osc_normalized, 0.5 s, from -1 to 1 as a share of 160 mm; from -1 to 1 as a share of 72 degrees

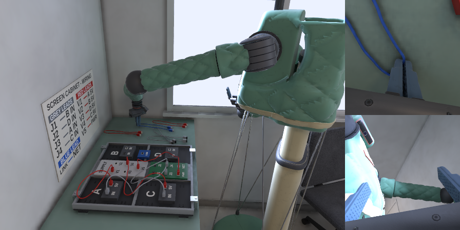R 244 -190 1178, 20 47 86, 98 -15 -14, 110. L 858 11 878, 0 0 -100, 38 93 0, 3. Base. Camera -108 1272 1664, 44 -80 -41, -88 -48 1

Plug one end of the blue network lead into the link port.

[0.000, 0.000, 0.000, 0.000, 0.000, 0.000, -1.00, 0.000, -0.001, 0.034, 0.000, 0.000, 0.000, 0.73, 0.000, 0.000, 0.000]
